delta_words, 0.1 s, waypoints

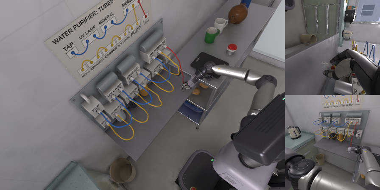R 149 923 604, -61 74 28, -51 -9 -85, 16, tips 12 19 105, 13 59 106, 5 36 62, -8 34 55. Base. Camera 1786, -13 85 51, 99 15 0

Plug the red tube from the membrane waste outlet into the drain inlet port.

R left 1 down 1 away 1 tipaway 0 close 1t500500500i500501500m500500500r500500500 B500500500
